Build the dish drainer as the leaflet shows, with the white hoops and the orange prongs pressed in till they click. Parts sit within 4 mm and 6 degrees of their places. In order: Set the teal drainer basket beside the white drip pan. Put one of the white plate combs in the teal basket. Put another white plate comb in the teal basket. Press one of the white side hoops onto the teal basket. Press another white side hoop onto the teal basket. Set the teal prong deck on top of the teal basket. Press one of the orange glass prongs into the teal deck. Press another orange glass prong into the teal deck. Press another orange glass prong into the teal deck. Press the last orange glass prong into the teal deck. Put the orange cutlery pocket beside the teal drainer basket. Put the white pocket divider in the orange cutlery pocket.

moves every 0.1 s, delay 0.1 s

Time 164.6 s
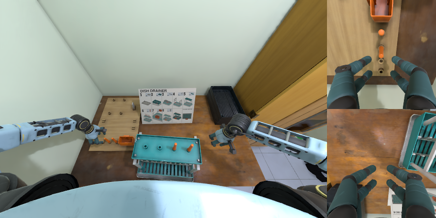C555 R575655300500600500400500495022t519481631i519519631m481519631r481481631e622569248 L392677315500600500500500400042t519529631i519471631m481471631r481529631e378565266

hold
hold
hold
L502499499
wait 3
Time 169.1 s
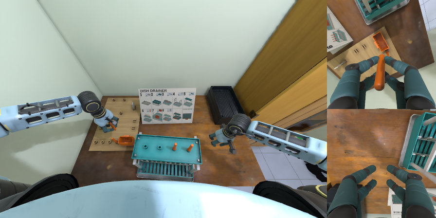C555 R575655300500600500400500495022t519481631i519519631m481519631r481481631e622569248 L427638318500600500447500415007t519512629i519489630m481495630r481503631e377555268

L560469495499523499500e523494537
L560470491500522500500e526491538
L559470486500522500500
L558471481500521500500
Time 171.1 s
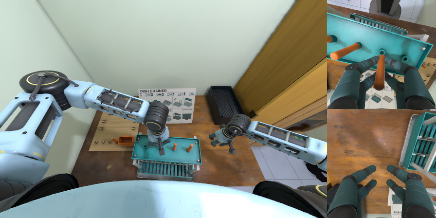C555 R575655300500600500400500495022t519481631i519519631m481519631r481481631e621569247 L493627293500600499402500482007t518512629i519489630m481495630r481503631e419556304

hold
hold
hold
L498500499
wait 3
L498503498501500498500
L498506497501500496500
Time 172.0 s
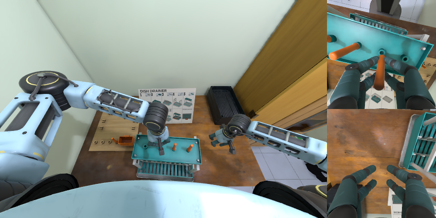C555 R575655300500600500400500495022t519481631i519519631m481519631r481481631e621569248 L492627293500600499402500482007t518512629i519489630m481495630r481503631e419556304

L498509497501500496500
L498511497501500496500
L499512498
L499511498
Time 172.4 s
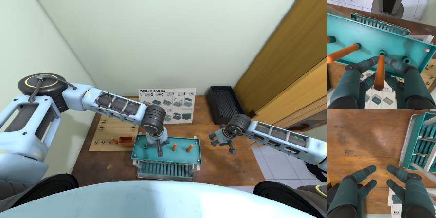C555 R575655300500600500400500495022t519481631i519519631m481519631r481481631e621569248 L492630292504600500402504482007t518512629i519489630m481495630r481503631e416558303

L499508499
hold
hold
L499500499
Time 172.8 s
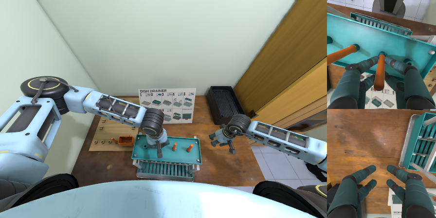C555 R575655300500600500400500495022t519481631i519519631m481519631r481481631e621569248 L492633292505600500402505482007t518512629i519489630m481495630r481503631e416560303

hold
Lt501471482i500545458
L499501499t501469480i500546455m500543456r500455452
L499503499
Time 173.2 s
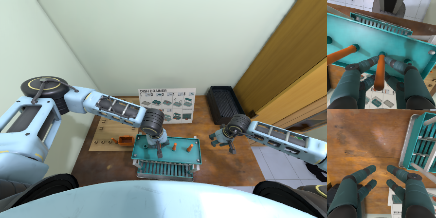C555 R575655300500600500400500495022t519481631i519519631m481519631r481481631e621569248 L492633292505600500402505482007t518512629i519489630m481495630r481503631e416560303

L499505499
L499506499
L499507499
L499510499
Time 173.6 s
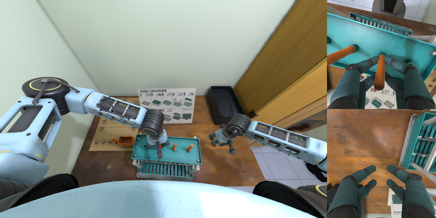C555 R575655300500600500400500495022t519481631i519519631m481519631r481481631e621569248 L492634292505600500402505482006t519512629i519489630m481495630r481503631e416560303

L499512499
L499513500t499468478i500545458e503503501
L499514500
L499514500
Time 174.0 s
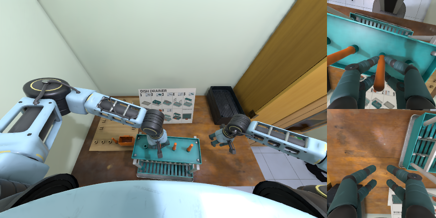C555 R575655300500600500400500495022t519481631i519519631m481519631r481481631e622569248 L493635293506600500402505482006t519512629i519489630m481495630r481503631e416561304

L499514500
hold
L499511500
L499508500
L499504500
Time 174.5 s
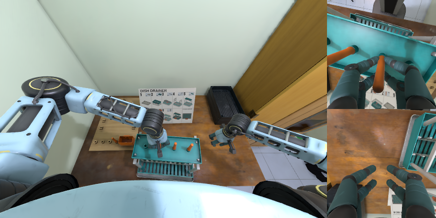C555 R575655301500600500400500495022t519481631i519519631m481519631r481481631e622569249 L493634293506600499402506482006t518511628i519489629m481495630r481503631e417560304

L499500500
L499498500
L499496500
L499496500
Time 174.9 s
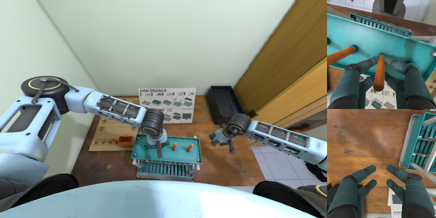C555 R575655300500600500400500495022t519481631i519519631m481519631r481481631e621569248 L492634292505600499402505482006t518511628i519489629m481495630r481503631e416559303

hold
L499497499
hold
hold
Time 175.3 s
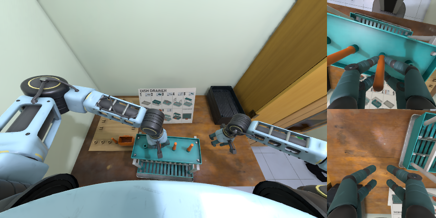C555 R575655300500600500400500495022t519481631i519519631m481519631r481481631e622569247 L492633292505600500402505482006t518511628i519489630m481495630r481503631e416559303

hold
L499501499t500475486i500538472m500537470r500461467
L499502499t500491496i500515493m500515492r500484491
L499503499t500501500i500499500m500499500r500501500
Lt500503500i500497500m500497500r500503500
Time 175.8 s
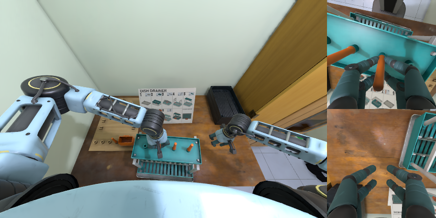C555 R575655300500600500400500495022t519481631i519519631m481519631r481481631e622569248 L492633292505600501402505482007t518512628i519488630m481494630r481504631e417559303

L499501499t500504500i500496500m500496500r500505500
Lt500514501i500487500m500484500r500519499
Lt500515502
Lt500508502i500493501m500488500
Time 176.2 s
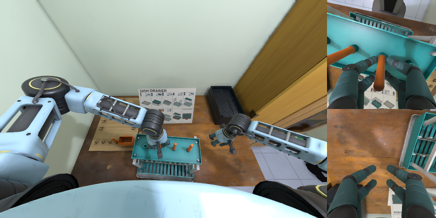C555 R575655300500600500400500495022t519481631i519519631m481519631r481481631e621569248 L492634292505600501402505482020t518519629i519482630m481488631r481511631e417559303

Lt500500501m500494500r500506500
hold
L499495499t500502500i500496500m500494500r500505500
L499486499m500495500
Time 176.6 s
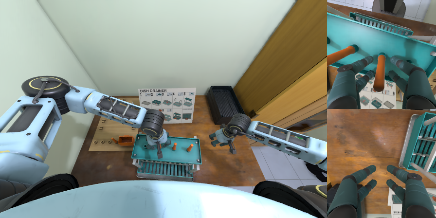C555 R575655300500600500400500495022t519481631i519519631m481519631r481481631e621569247 L492634292505600501402505482034t518526631i519475631m481476631r481524631e417560303

L499472499
L499457499
L499447499
Re500500501 L499442498500499500500e495470500
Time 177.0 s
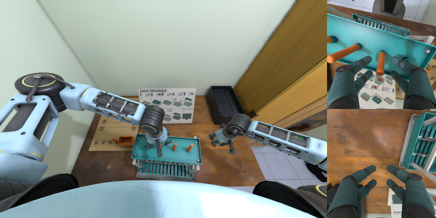C555 R575655300500600500400500495022t519481631i519519631m481519631r481481631e621569247 L492626292505600501402505482041t518529631i519471631m481471631r481529631e416556303

L496446500500498500500
L493456504500496500500
L486471510500494500500
L478488517500491501500
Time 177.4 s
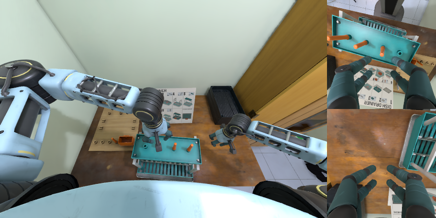C555 R575655300500600500400500495022t519481631i519519631m481519631r481481631e621568248 L492608293506600501402506480041t518529631i519471631m481471631r481529631e413547303

L470505524499488501500
L463521530499485501500
L458533533500482501500
L455539533500479501500
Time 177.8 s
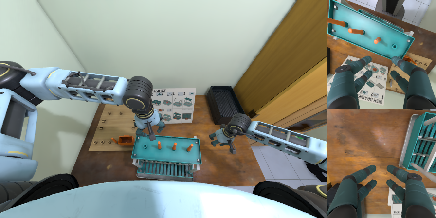C555 R575655300500600500400500495022t519481631i519519631m481519631r481481631e621568248 L483608300505600501406505468041t518529631i519471631m481471631r481529631e404547298

L453541529500477501500
L451541524500476501500e469513474
L448539518501476501500e471510472
L446536513501475501500
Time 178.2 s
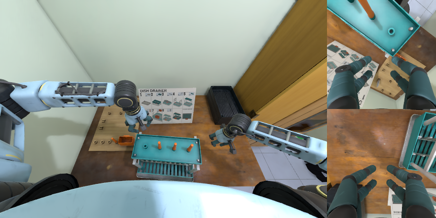C555 R575655300500600500400500495022t519481631i519519631m481519631r481481631e622568247 L469621310504600501417504445041t518529631i519471631m481471631r481529631e394553290

L445534509500475501500
L444532506500476501500
L443531503500476501500
L442529501500476502500
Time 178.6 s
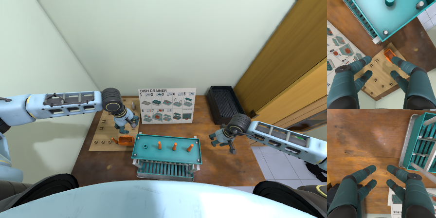C555 R575655300500600500400500495022t519481631i519519631m481519631r481481631e622568248 L451633315503600502435503424041t518529631i519471631m481471631r481529631e384556280

L442530499500475502500
L441531498499476501500
L442534498499476501500
L443538498500477501500
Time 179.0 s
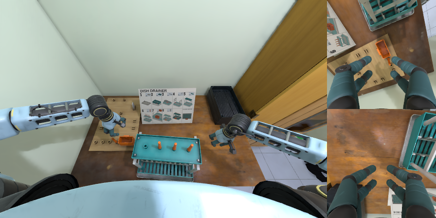C555 R575655300500600500400500495022t519481631i519519631m481519631r481481631e622569248 L431643315501600502459502409041t518529631i519471631m481471631r481529631e378557269

L446543499500478501500
L450548498500479501500e500506498
L459551498500481500500
L471552499500484500500
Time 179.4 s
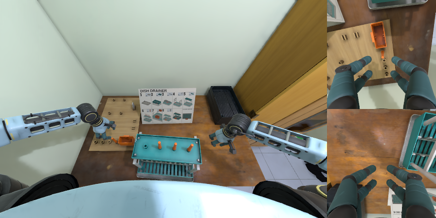C555 R575655300500600500400500495022t519481631i519519631m481519631r481481631e622569248 L413658315501600501484501401041t518529631i519471631m481471631r481529631e376559264

L483547499500488500500
L492539499
L497526499
L500514499
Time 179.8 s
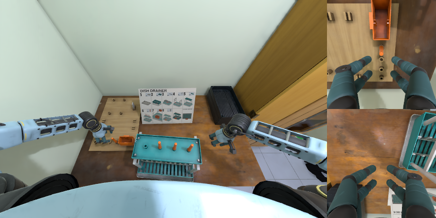C555 R575655300500600500400500495022t519481631i519519631m481519631r481481631e622569248 L405674315501600500500500400041t518529631i519471631m481471631r481529631e379564268

hold
hold
hold
hold
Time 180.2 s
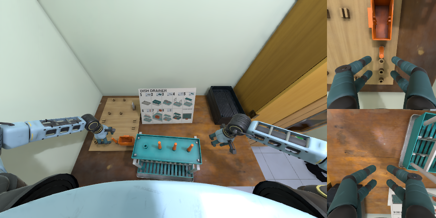C555 R575655300500600500400500495022t519481631i519519631m481519631r481481631e622568248 L405677315500600500500500400041t518529631i519471631m481471631r481529631e380566270

hold
hold
L501499499
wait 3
L501509499t501496500i500505500m500505500r500495500
L501519500500500501500
L501529500t500496500i500505500m500505500r500495500
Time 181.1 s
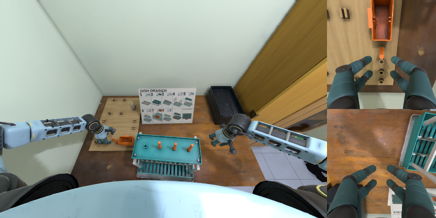C555 R575655300500600500400500495022t519481631i519519631m481519631r481481631e622569248 L406679315500600500500500400038t519527631i519473631m481473631r481527631e380566270

L500535500t500496500i500505500m500505500r500495500
L500535499t500496500i500505500m500505500r500495500
L500533498500500500500t500496500i500505500m500505500r500495500
L500525498t500496500i500505500m500505500r500495500
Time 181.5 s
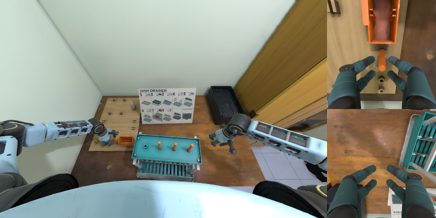C555 R575655300500600500400500495022t519481631i519519631m481519631r481481631e622569248 L406690315500600500500500400027t519522631i519479631m481479631r481521631e385573274

L500517499t500496500i500505500m500505500r500495500
L500509499t500496500i500505500m500505500r500495500
Lt500496500i500505500m500505500r500495500
Lt500496500i500505500m500505500r500495500
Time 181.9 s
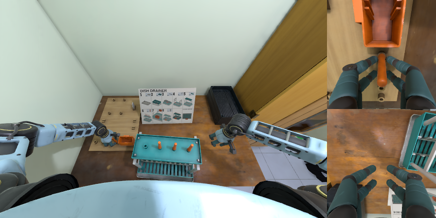C555 R575655300500600500400500495022t519481631i519519631m481519631r481481631e622568248 L406696315500600500500500400016t519517631i519485631m481485631r481515631e388578276

L500500499t500496500i500505500m500505500r500495500
Lt500501500i500499500m500505500r500495500
Li500499500m500505500r500495500
Lm500505500r500495500
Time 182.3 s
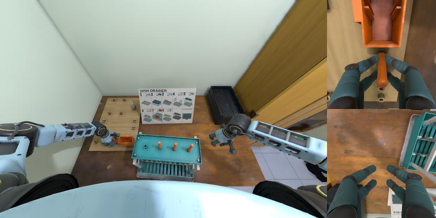C555 R575655300500600500400500495022t519481631i519519631m481519631r481481631e622569248 L406696315500600500500500400013t519516631i519486631m481490631r481510631e388578276

Lm500505500r500495500
L500498499t500493497i500512495m500510495r500490495
L500495499t500479490i500532482m500528481r500472481
L500491499t500497499i500506498m500507497r500493497
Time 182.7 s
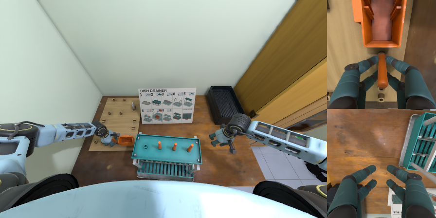C555 R575655300500600500400500495022t519481631i519519631m481519631r481481631e622569248 L406696315500600500500500400010t519515630i519488630m481494631r481506631e389578276

L500487499t500485494i500524487m500525485r500475485e495490500
L500481499t500473484i500539470m500539466r500461467
L500474499t500468479i500544461m500544457r500456457
L501463500500502500500
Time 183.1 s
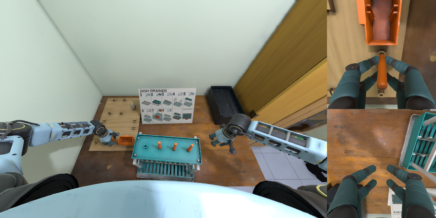C555 R575655300500600500400500495022t519481631i519519631m481519631r481481631e622569248 L406691315500600500500500400007t519513629i519489630m481495630r481504630e387575275

L502452500500506500500t500470481
L506442500500511500500t500471481
L512435501500515500500
L520433504499518500500
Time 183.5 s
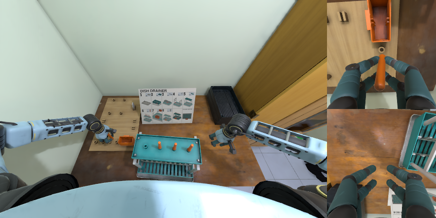C555 R575655300500600500400500495022t519481631i519519631m481519631r481481631e622569248 L407675316500600501493501400007t519512629i519489630m481495630r481504630e381567270

L527435506499521500500
L535439508499523500500e497483500
L541445509499525500500e502487509
L546451510499525500500e507490518
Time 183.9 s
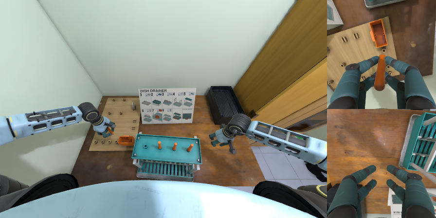C555 R575655300500600500400500495022t519481631i519519631m481519631r481481631e622569248 L416654318500600500469500405007t519512629i519489630m481495630r481504630e377559266

L550456511499525500500e511491525
L553462511500525500500
L554466511500525500500
L555469510500525500500
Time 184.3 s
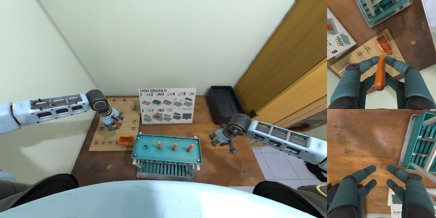C555 R575654300500600500400500495022t519481631i519519631m481519631r481481631e622568248 L432640322499600500443500418007t519512629i519489630m481495630r481504630e380556273

L557470507500525499500
L557470500499525499500
L556469492499525500500e527490531
L552469481500525500500e525488526
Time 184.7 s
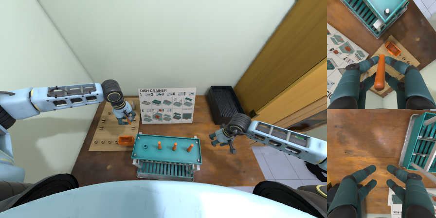C555 R575654300500600500400500495022t519481631i519519631m481519631r481481631e622568247 L451630324500600500422500437007t519512629i519489630m481495630r481504630e387554284

L546470467500524500500
L538472455500523499500t500471482i500544460
L532475446500521499500
L526481445499519499500
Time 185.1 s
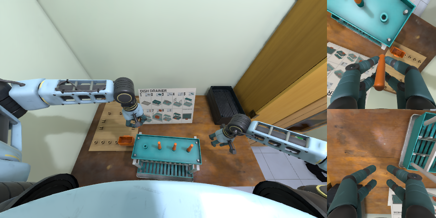C555 R575655300500600500400500495022t519481631i519519631m481519631r481481631e621569247 L466620313499600500408500461007t519512629i519489630m481495630r481504630e394551291

L522490449499516500500
L517503459499512500500
L511516471499509500500e513505509
L506525482499506500500e508510506
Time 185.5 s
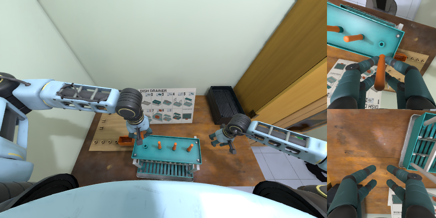C555 R575655300500600500400500495022t519481631i519519631m481519631r481481631e622569248 L474618297499600500402499478007t519512629i519489630m481495630r481504630e398550295

L502527491e505513503
L500522496e502512501
L499514498e501505501
Le499503500
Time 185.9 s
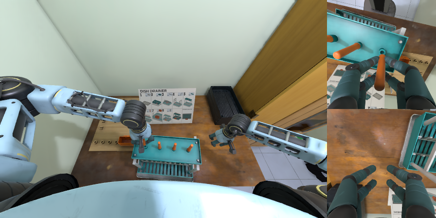C555 R575655300500600500400500495022t519481631i519519631m481519631r481481631e622569248 L475626294499600500402499482007t519512629i519489630m481495630r481504630e401554296

hold
hold
hold
hold
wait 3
